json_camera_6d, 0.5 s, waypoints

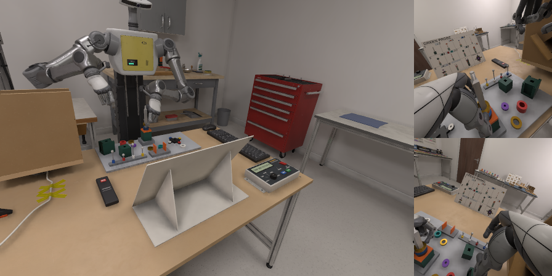R -450 -150 955, 11 83 55, 60 38 -70, 22, tips 15 24 122, 17 78 124, 7 47 80, -11 43 71. L -341 -77 1124, -43 88 21, -45 -41 79, 15, tips 16 -29 122, 18 -72 123, 7 -49 68, -11 -46 60. Base. Camera 557, 10 -90 -42
{"right": {"position": [-0.450, -0.150, 0.955], "rotation": [0.788, -0.413, 0.456, 0.605, 0.384, -0.698], "gripper": 0.022, "thumb": [0.015, 0.024, 0.122], "index": [0.017, 0.078, 0.124], "middle": [0.007, 0.047, 0.080], "ring": [-0.011, 0.043, 0.071]}, "left": {"position": [-0.341, -0.077, 1.124], "rotation": [-0.782, -0.250, -0.570, -0.446, -0.414, 0.794], "gripper": 0.015, "thumb": [0.016, -0.029, 0.122], "index": [0.018, -0.072, 0.123], "middle": [0.007, -0.049, 0.068], "ring": [-0.011, -0.046, 0.060]}, "base": [0.000, 0.000, 0.000]}

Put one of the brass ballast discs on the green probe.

{"right": {"position": [-0.450, -0.150, 0.955], "rotation": [0.788, -0.413, 0.456, 0.605, 0.384, -0.698], "gripper": 0.022, "thumb": [0.016, 0.024, 0.122], "index": [0.017, 0.078, 0.124], "middle": [0.007, 0.047, 0.080], "ring": [-0.011, 0.043, 0.071]}, "left": {"position": [-0.343, -0.066, 1.130], "rotation": [-0.781, -0.251, -0.572, -0.448, -0.412, 0.793], "gripper": 0.000, "thumb": [0.017, -0.037, 0.120], "index": [0.019, -0.064, 0.120], "middle": [0.007, -0.049, 0.068], "ring": [-0.011, -0.045, 0.061]}, "base": [0.000, 0.000, 0.000]}
